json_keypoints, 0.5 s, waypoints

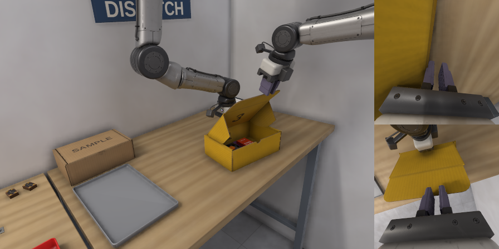R 48 -86 1112, 29 23 -93, 62 -78 0, 14. L 168 40 918, 0 0 -100, 78 63 0, 14. Base. Camera -725 72 1321, 91 14 -39, 12 -99 -6
{"right": {"points": [12.8, -113.0, 1223.2, 37.1, -72.6, 1111.6, 58.2, -99.1, 1111.7]}, "left": {"points": [167.8, 39.8, 1037.8, 181.0, 50.8, 917.9, 154.8, 29.8, 917.8]}, "base": [0.0, 0.0, 0.000]}

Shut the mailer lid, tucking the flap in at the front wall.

{"right": {"points": [-26.7, -145.9, 1173.7, 22.4, -85.3, 1081.0, 43.7, -111.9, 1081.1]}, "left": {"points": [159.8, 34.1, 1046.4, 167.5, 40.7, 926.4, 151.9, 28.2, 926.4]}, "base": [-0.1, 0.1, 0.000]}
